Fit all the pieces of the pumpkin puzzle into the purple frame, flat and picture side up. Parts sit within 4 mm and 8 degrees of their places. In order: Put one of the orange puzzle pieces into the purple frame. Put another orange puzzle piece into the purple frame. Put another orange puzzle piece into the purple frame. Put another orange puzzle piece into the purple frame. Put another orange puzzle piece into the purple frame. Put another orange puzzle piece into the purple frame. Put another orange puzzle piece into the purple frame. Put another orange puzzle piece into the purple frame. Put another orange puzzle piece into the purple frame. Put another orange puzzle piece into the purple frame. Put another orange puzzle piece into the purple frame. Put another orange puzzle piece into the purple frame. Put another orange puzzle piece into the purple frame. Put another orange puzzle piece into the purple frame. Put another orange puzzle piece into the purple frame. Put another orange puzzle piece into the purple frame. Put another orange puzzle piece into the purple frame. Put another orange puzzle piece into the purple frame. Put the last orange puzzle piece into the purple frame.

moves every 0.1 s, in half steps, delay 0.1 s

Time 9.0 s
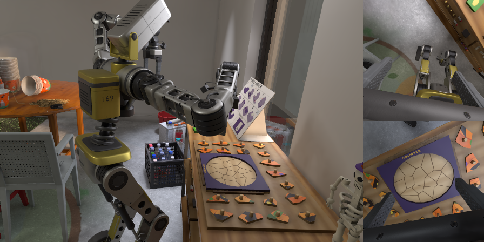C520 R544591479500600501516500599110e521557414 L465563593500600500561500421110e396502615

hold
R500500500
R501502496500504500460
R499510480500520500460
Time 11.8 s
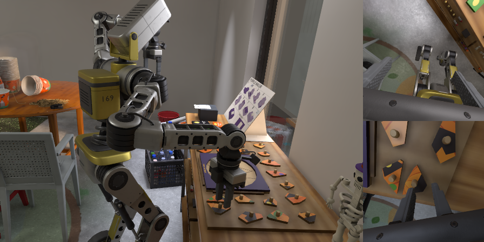C520 R538625415500600500543500410030e467565403 L465563593500600500561500421110e396502615

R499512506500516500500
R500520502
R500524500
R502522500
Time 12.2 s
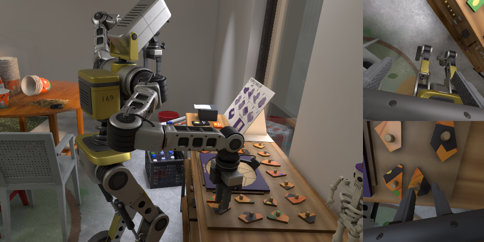C520 R538628417500600500534500406030e467566403 L465563593500600500561500421110e396502615

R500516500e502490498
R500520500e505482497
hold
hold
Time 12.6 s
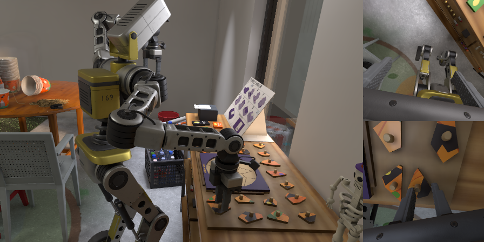C520 R538629417500600500534500406030e468563403 L464563593500600500561500420110e396501615

hold
R500496498
R500476500498500500500
R502474502498510500500
R499486506498522500500
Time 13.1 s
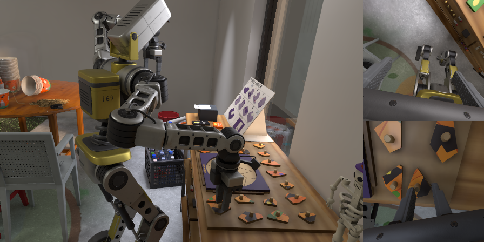C520 R538628416500600501534501406030e468562403 L465563593500600500561500421110e396502615

R501498510500536500500e502506500
R500500512500546500500e500514502
R499500510500542500500
R499502506500530500500
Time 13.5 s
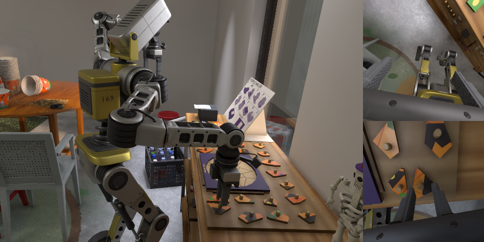C520 R538625419500600500510500400030e468563403 L465563593500600500561500420110e396502615

R499512504500516500500
R500520502
R500524500
R500522500e504494499
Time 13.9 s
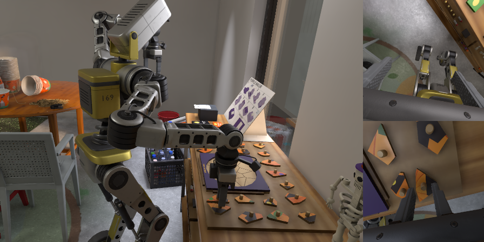C520 R538627419500600500495500400030e468564403 L465563593500600500561500421110e396501615

R500516500e507484497
R500510500e505484497
Re502492498
hold
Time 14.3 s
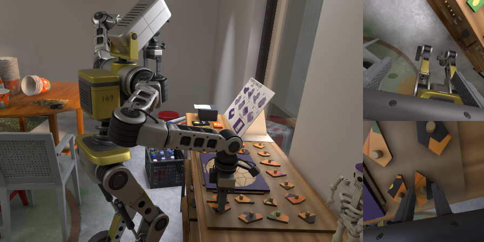C520 R538631419500600500496500400030e469561403 L465563593500600500561500421110e396502615

hold
R500502500500500500470
hold
R500500500
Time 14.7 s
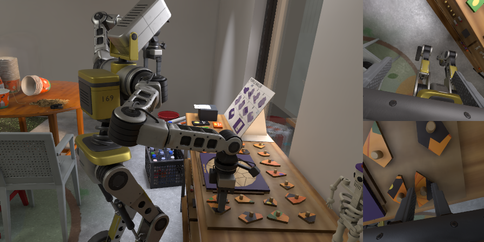C520 R538631419500600500496500400029e469561403 L465563593500600500561500421110e396502615

hold
R500496500
R500474500
R499450504500496500500
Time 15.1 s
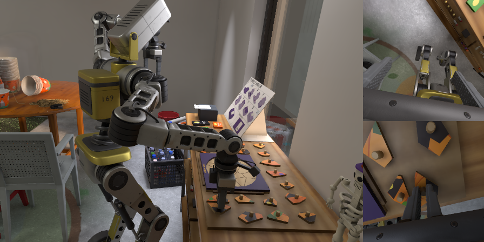C520 R538631419500600500496500400011e469561403 L465563593500600500561500421110e396502615

R499448520500482500500
R498460544500462500500
R499480575500436500500e527496498
R498494599500416500500e541498496
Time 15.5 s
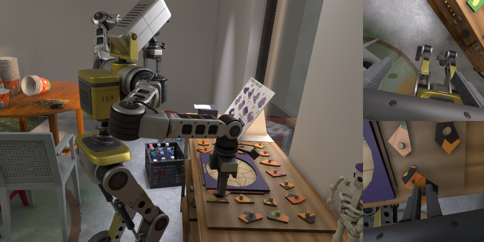C520 R537621426500600500516500401011e469557402 L465563593500600500561500421110e396502615

R498500609500406500500e557498496
R496500611500404502500e575496499
R498500611502404502500e587498502
R498500611502404500500e596498510
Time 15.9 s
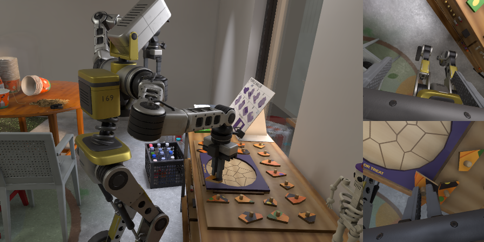C520 R537621449500600499576499435011e481557402 L465563593500600500561500421110e396502615

R498500611502404500500e610498522
R497500607500408500500e616498533
R498502585500426500500
R498504558502448500500
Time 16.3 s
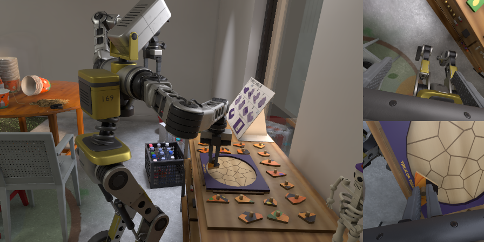C520 R537621472500600499600500498011e505556406 L465563593500600500561500421110e396502615

R500502530502474500500
hold
hold
hold
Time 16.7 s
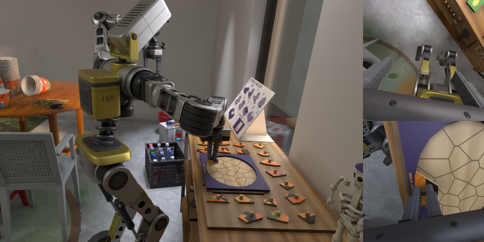C520 R536621478500600500599500515011e514556410 L465563593500600500561500420110e396502615

R500500500
R500504500
R500516500
R500528500
R500528500
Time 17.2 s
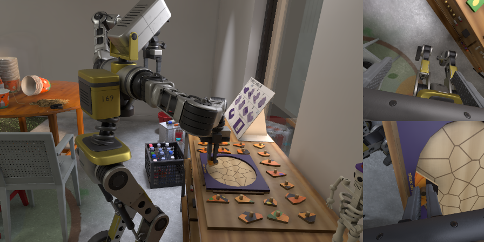C520 R536622478500600500599500515011e514556410 L465563593500600500561500421110e396502615

R500522500
R500514500
R500512500
R498512500
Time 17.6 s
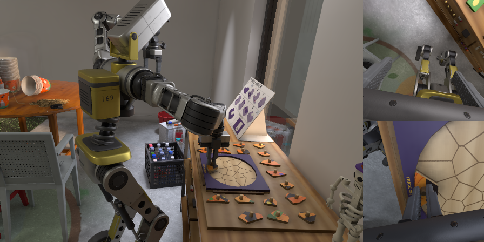C520 R536627478500600500599500515011e515556411 L465563593500600500561500421110e396502615

R496510499
hold
hold
hold
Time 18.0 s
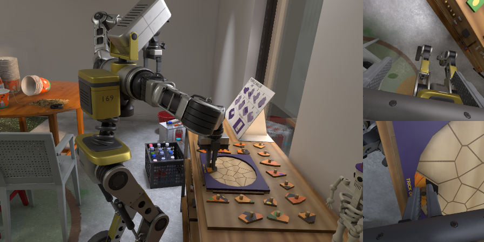C520 R536629478500600500599500515011e516555411 L465563593500600500561500421110e396502615

R500500500500500500510
R500500500500500500507
hold
hold
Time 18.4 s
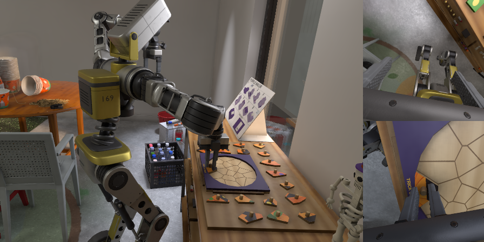C520 R536629478500600500599500515018e516555411 L465563593500600500561500421110e396502615

R500486500
R500462500
R509458509500508500500
R523476524500520500500
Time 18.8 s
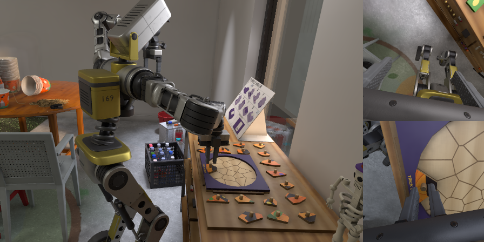C520 R536624478500600500599500514018e515555411 L465563593500600500561500421110e396502615

R544494545500538500500
R563500566500556500500
R577500580500568500500
R581500584500572500500
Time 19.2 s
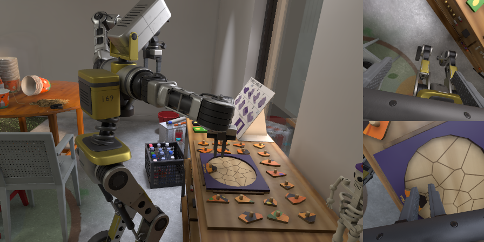C520 R547623489500600500598500482018e526556418 L465563593500600500561500421110e396502615

R581500584500572500500e573492585 Le500500500
R581500582500572498500
R581500582500572498500
R579502582500572498500
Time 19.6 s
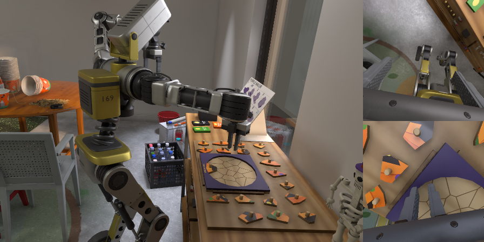C520 R564623507500600500575500434018e543555437 L465563593500600500561500421110e396502615

R570502573500562498500
R553506554502548498500
R532508531502530498500
R512506512
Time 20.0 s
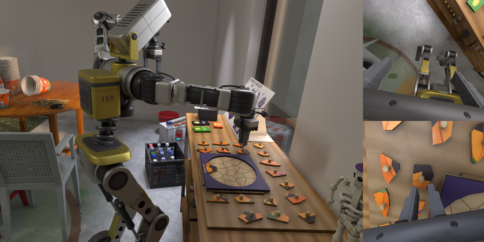C520 R578624521500600500542500409018e551555454 L465563593500600500561500421110e396502615

R504502503500502500500
hold
hold
R500516498500500500512
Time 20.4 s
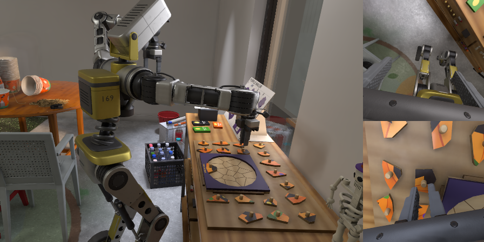C520 R579624522500600500539500408018e551556456 L465563593500600500561500421110e396502615

R500532498e501504504
R500534500
R500524500
R500518500
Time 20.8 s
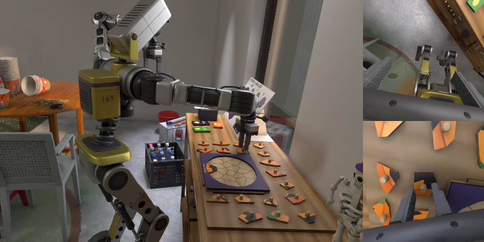C520 R579629522500600500539500408030e551557457 L465563593500600500561500421110e396502615

R500512500
hold
hold
hold
R500500500500500500470
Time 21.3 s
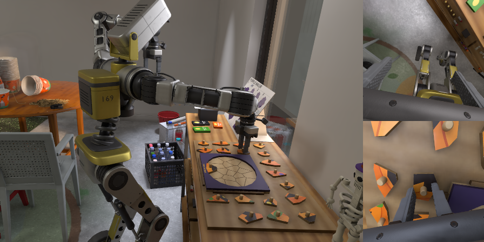C520 R579632522500600500539500408030e551558458 L465563593500600500561500421110e396502615

hold
hold
hold
R500486500
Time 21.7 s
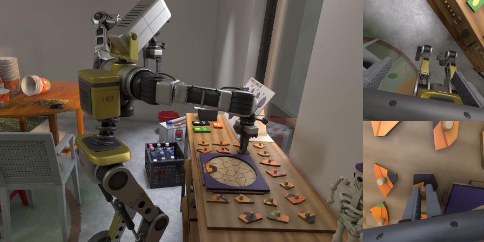C520 R579632522500600500539500408011e551558458 L465563593500600500561500421110e396502615

R500460500
R494446489500496500500
R480452469500492500500
R462470442500486500500
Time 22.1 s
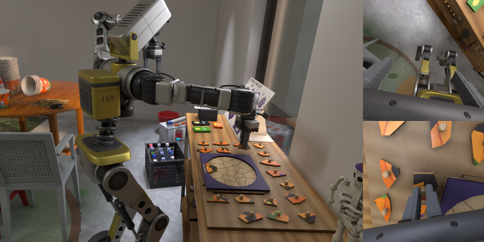C520 R578623520500600500541500409011e551555456 L465563593500600500561500421110e396502615

R441488417500478500500
R430498399500474500500
R426500394500472502500
R426502394498472502500
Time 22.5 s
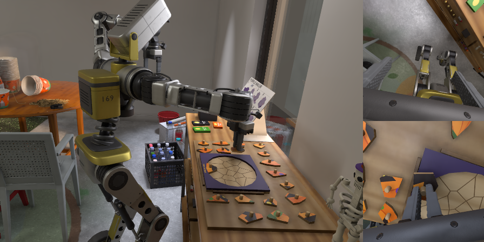C520 R565621502501600501555500417011e543555437 L465563593500600500561500420110e396502615

R426502394498472502500
R429502393500472502500
R429500393500472502500e376508418
R436502408500476500500
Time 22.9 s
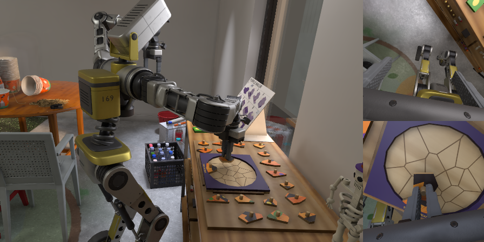C520 R549621479500600500571500430011e523556416 L465563593500600500561500421110e396502615

R451504432500482500500
R470504457498490502500
R488502482498496502500
hold
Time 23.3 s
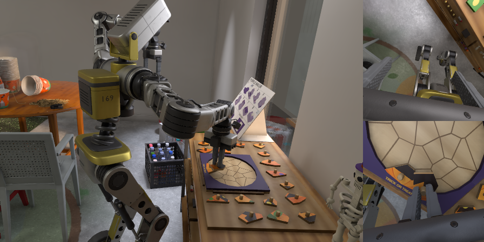C520 R540621466500600500579500438011e503556406 L465563593500600500561500421110e396502615

hold
hold
R500516500
R500530500
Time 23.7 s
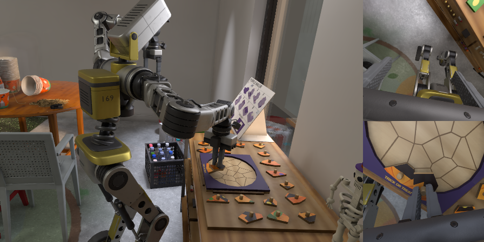C520 R540621466500600500579500439011e503556405 L465563593500600500561500421110e396502615

R500530500
R500520500
R500514500
R500512502
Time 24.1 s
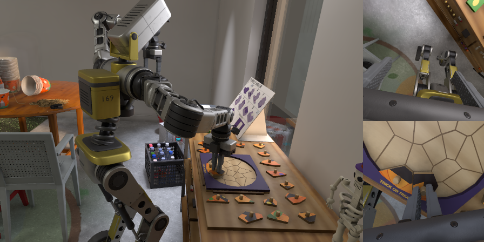C520 R540627466500600500579500439011e504556406 L465563593500600500561500421110e396502615

R498512502
R496510499
R496506499
hold
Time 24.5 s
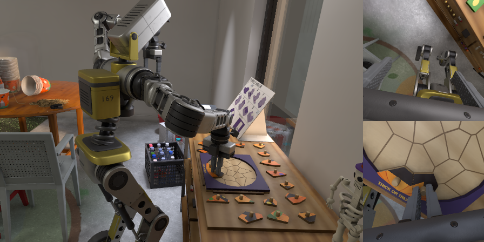C520 R540629466500600500579500439011e505555406 L465563593500600500561500421110e396502615

hold
hold
R498502500500500500510
R498502500500500500507
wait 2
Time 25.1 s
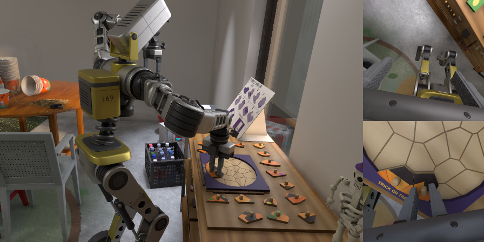C520 R539630466500600500579500439018e505555406 L465563593500600500561500421110e396502615

R502484500e492508497
R502460500
R506456513500510500500
R517476533500528500500
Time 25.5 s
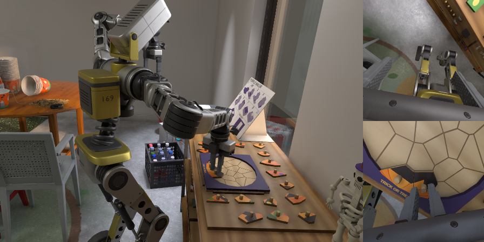C520 R539627466500600500579500439018e503556406 L465563593500600500561500421110e396502615

R534494559500552500500
R550500588500576500500
R560500606500592500500
R562500614500600500500
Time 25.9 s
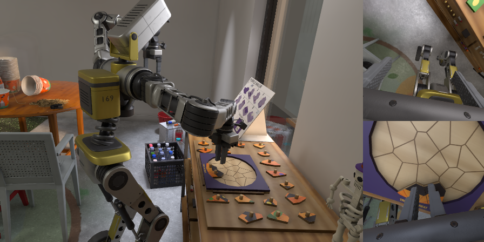C520 R546623478500600500552500415018e519556413 L465563593500600500561500421110e396502615

R564500614502602500500
R564498616502602498500e588490606
R564498616500604498500e575488612
R564500616500604498500e562492616
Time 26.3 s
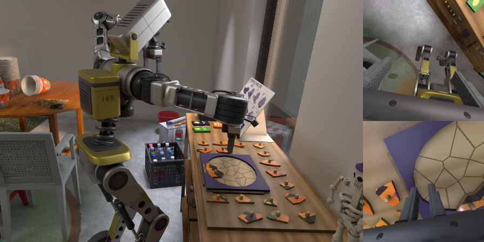C520 R560623503500600500481500402018e541555434 L465563593500600500561500420110e396502615

R562502614500602500500e546496618
R564500614500602500500
R558500603500590498500
R543506579502568498500
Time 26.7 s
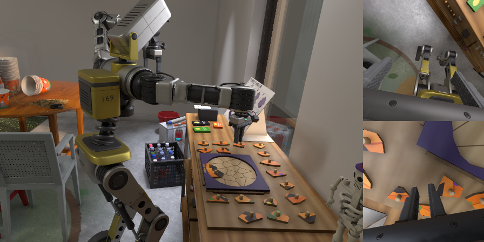C520 R572623524499600499424499435018e552554460 L465563593500600500561500421110e396502615

R528508546502544498500
R513506520500520498500
R503502505500506500500
hold
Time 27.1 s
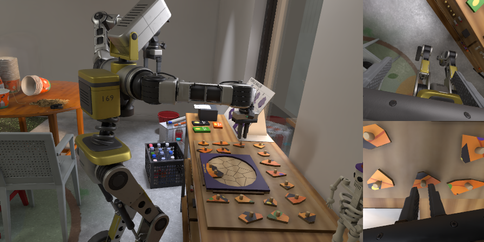C520 R580624539500600500403500474018e554555474 L465563593500600500561500420110e396502615

hold
hold
R500518498500498498512
R500532498
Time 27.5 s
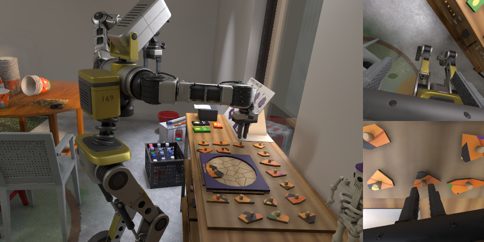C520 R580624539500600500403500475018e554555474 L465563593500600500561500421110e396502615

R498534500500500500500
R500524502
R500516500
R500510500
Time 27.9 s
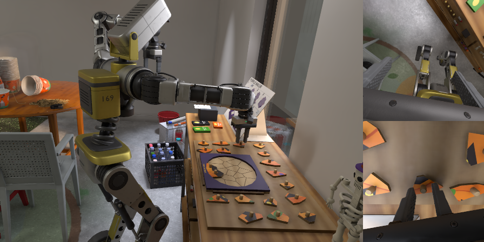C520 R580630539500600500403500475030e554558474 L465563593500600500561500421110e396502615

hold
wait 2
R500500500500500500470
hold
hold
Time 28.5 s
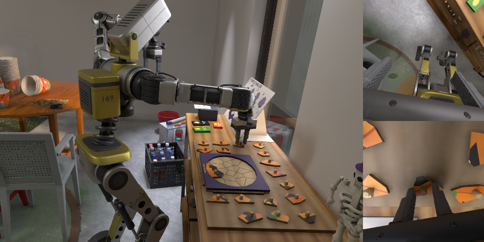C520 R580631539500600500403500475030e554559474 L465563593500600500561500421110e396502615

hold
hold
hold
R500486500
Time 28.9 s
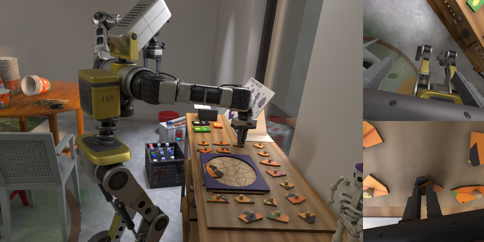C520 R580631539500600500403500475011e554559474 L465563593500600500561500421110e396502615

R500460500
R495446489500492500500
R486452468500478500500
R474470440500456500500
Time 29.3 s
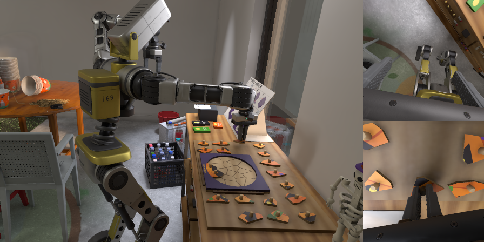C520 R580625538500600500404501473011e554556472 L465563593500600500561500421110e396502615

R460488411500434502500
R453498392498422502500
R451500388498420500500
R450500388500418500500
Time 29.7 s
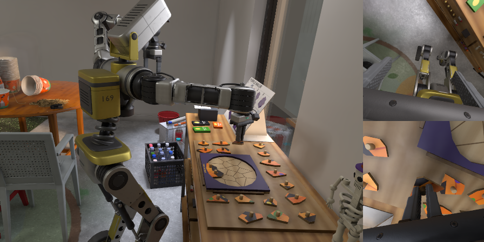C520 R572621521500600500425500434011e550554453 L465563593500600500561500420110e396502615

R450502388500418502500
R451502388498418502500
R451502388498418500500
R450500388498418500500
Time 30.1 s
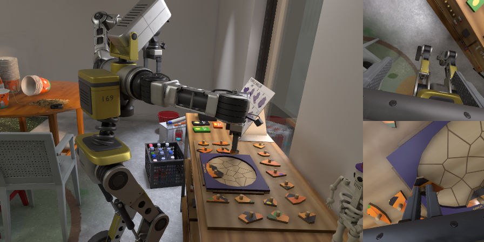C520 R562621497500600500475501403011e538555430 L465563593500600500561500421110e396502615

R450500388498418502500e395508416
R451500390500416502500e385514427
R451500390500416500500
R457502403500428500500
